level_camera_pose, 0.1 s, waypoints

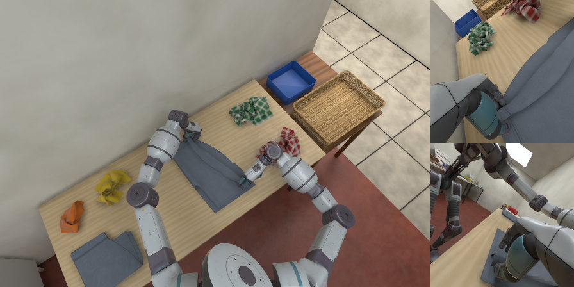R 117 1462 446, -32 92 -22, -76 -39 -53, 38, tips 21 29 153, 30 87 154, 6 87 155. L -208 1458 730, -31 93 -20, -76 -37 -53, 38, tips 21 -29 153, 30 -87 155, 6 -87 154. Base. Camera 1500, -3 90 43, 100 4 0
R529865361468592478424461447038t500500500i500500500m500500500 L448864432469593480424463447038t500500500i500500500m500500500 B500500500

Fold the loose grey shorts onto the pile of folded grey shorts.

R532865363476596484421471446038i500501500 L450864434476596485421472446037
